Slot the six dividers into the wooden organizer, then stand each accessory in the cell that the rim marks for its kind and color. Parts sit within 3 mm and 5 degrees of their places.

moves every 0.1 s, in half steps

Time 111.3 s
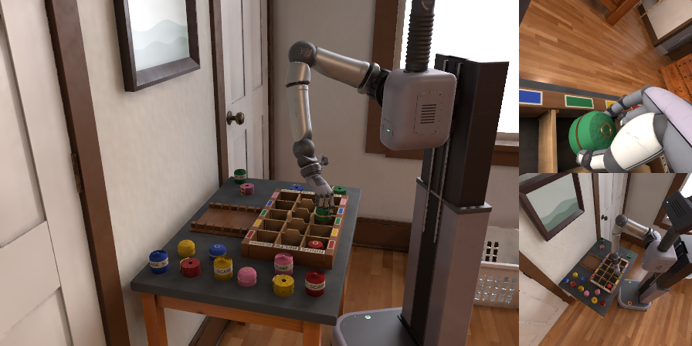C521 R545651559500600500548500412028t512512604i513567605m505538553r491536547e531540608

R499562498
R502546499e487552511
R502526499
R502512499
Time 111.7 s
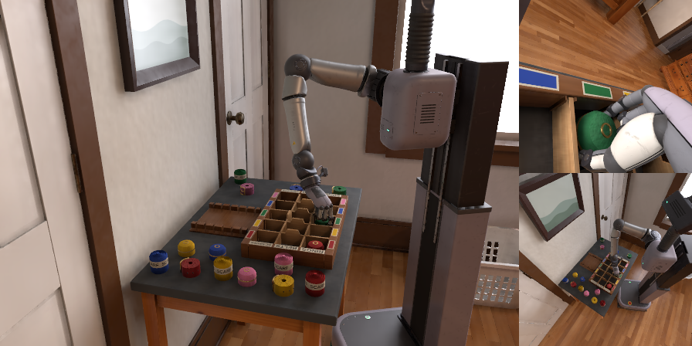C521 R545660559500600500548500412028t512512604i513567605m505538553r491536547e529549609

hold
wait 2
Rt500506500i500494500
R499498498t500501500i500500501
R499494498t500499500i500502500
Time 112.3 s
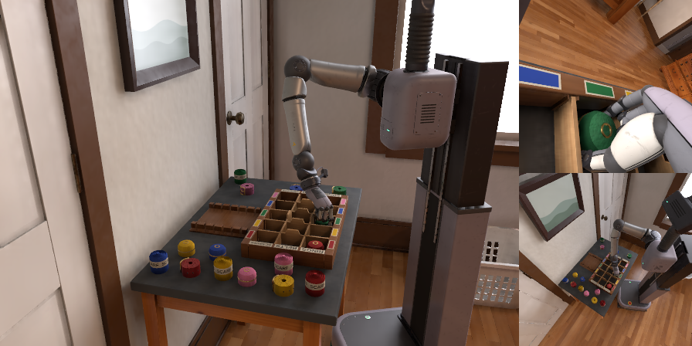C521 R545660559500600500548500412030t512511605i512568606m505538553r491536547e529550609

R499490498t500497500i500503500
R502480499t500496500i500503499
R502466499t500495500i500504500m500499502r500499502
R502444499m500499505r500498505
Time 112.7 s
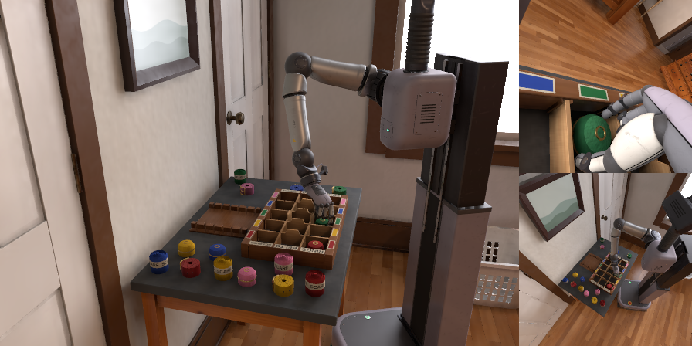C521 R545657559500600500548500412036t512507605i512572606m505537554r491536548e529547609

R498428505i500502500m500498506r500498506
R478432535500506500500m500499506r500499505
R457450570500516500500m500500505r500500504
R436472601500530500500t501500500e526464576
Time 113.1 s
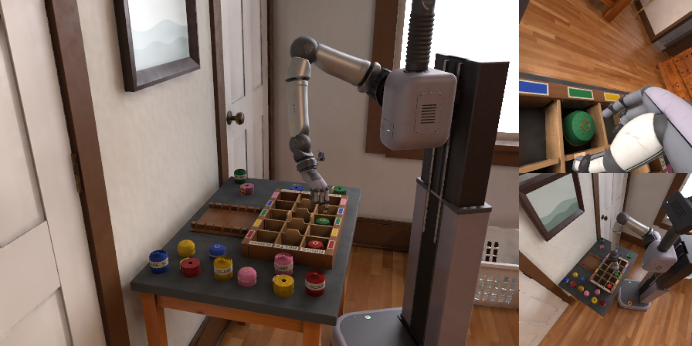C521 R541647565500600500543500410037t512505605i512573606m505536561r491534554e533536611

R426488617500542500500r500500502e526480593
R421496625500552500500e527492596
R421498627500556500500e530498591
R421500625502556499500e529500583
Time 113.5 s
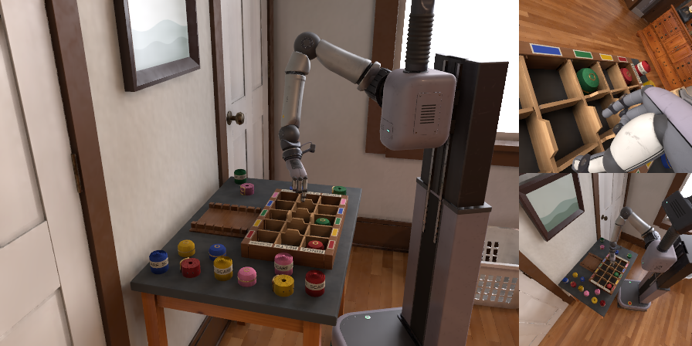C521 R528646585500600499516499401037t513505605i512573606m505536562r491534555e538533626

R421500625502556499500e527506571
R421500625502556499500
R419500626500556500500
R419498626501556502500
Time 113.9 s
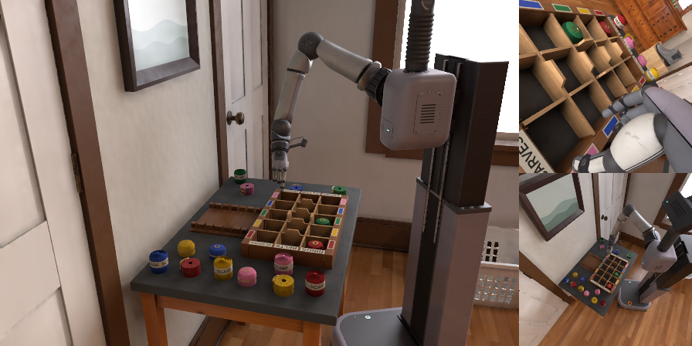C521 R514646606500600500485500401037t513505605i512573606m505536562r491534555e542534636

R419498626501556502500e516516541
R421498625503558501500e513520536
R421498625502558499500e509524531
R421498625502556499500
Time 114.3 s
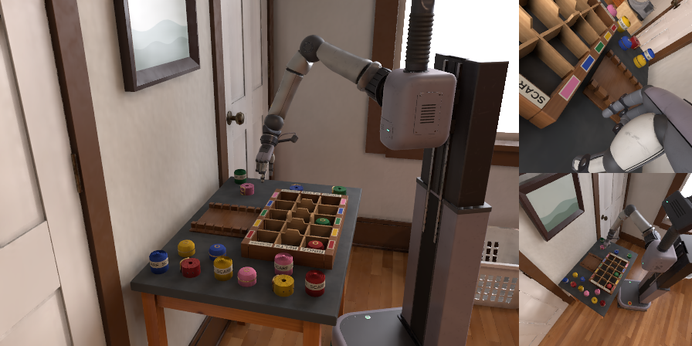C521 R501646627500600500454500411037t513505605i512573606m505536562r491534555e544537642

R419498626500556500500
R419498626501556502500
R419498626501556502500
R421498625503556501500e489552510
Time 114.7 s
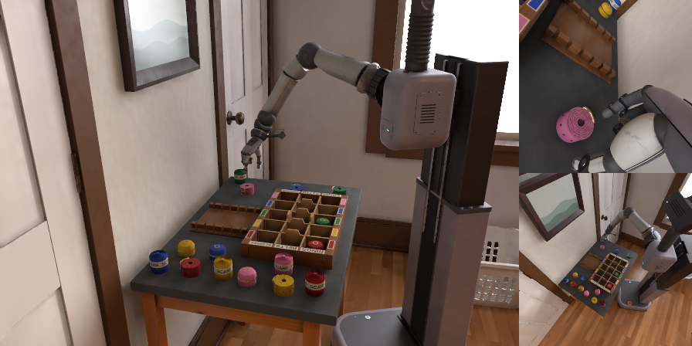C521 R488646648501600500428500430037t513505605i512573606m505536562r491534555e543543644

R424498617503554501500
R439498598503546501500
R453498571501534502500
R472498541501520502500
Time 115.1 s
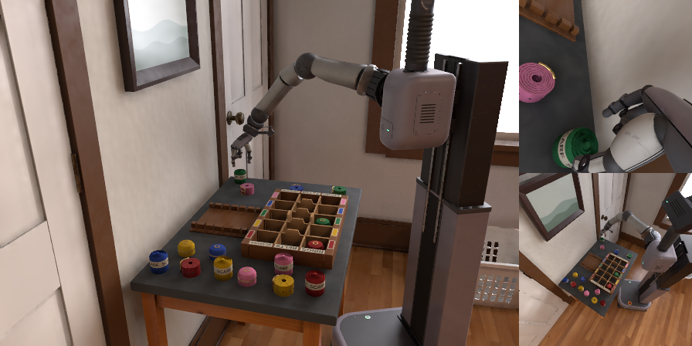C521 R478646663501600500414501450037t513505605i512573606m505536562r491534555e540552645

hold
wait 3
R501498497500500500500
hold
R502506499t500497500i500503500
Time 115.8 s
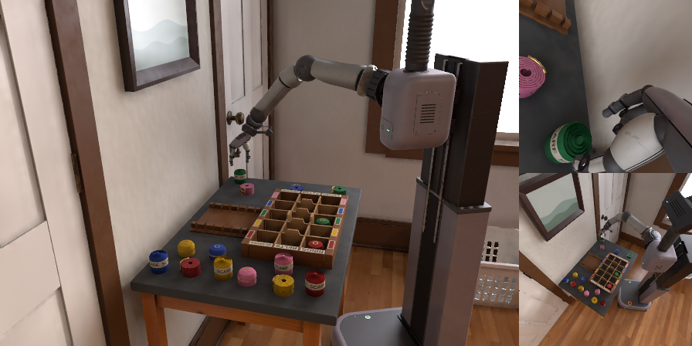C521 R476646665500600500412500452037t513505605i512573606m505536562r491534555e540554645

R503518501
R503534503i500503500
R503548503
R503552501
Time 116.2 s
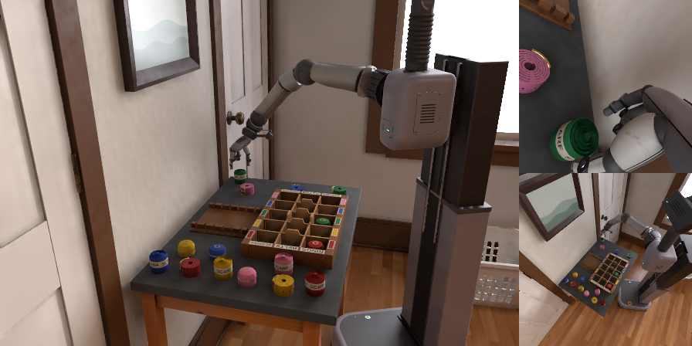C521 R477651665500600500412500452041t513502605i512576606m505536562r491534555e540558645

R502548499
R501534497
hold
hold
